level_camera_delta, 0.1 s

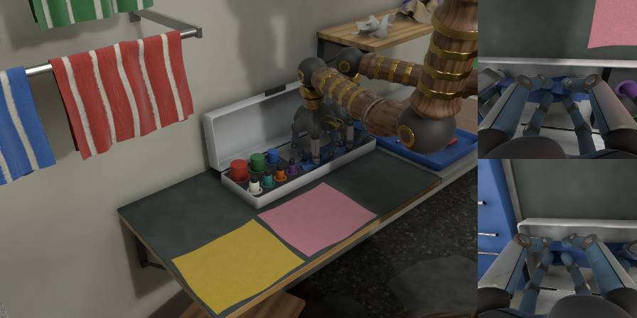R 322 733 1294, 8 99 8, -99 7 14, 29, tips 0 -25 179, 24 0 179, 0 24 179, -25 0 179. L 206 728 1206, 9 99 8, -13 9 -99, 30, tips 0 25 179, 24 0 179, 0 -25 179, -24 0 178. Base. Camera 1541, -2 52 86, 100 5 0

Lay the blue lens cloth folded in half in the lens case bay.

R500501500500500500495t500504500i497500500m500497501r504500500 L500500499500500500494t500496500i497500500m500504500r503500500 B500500500
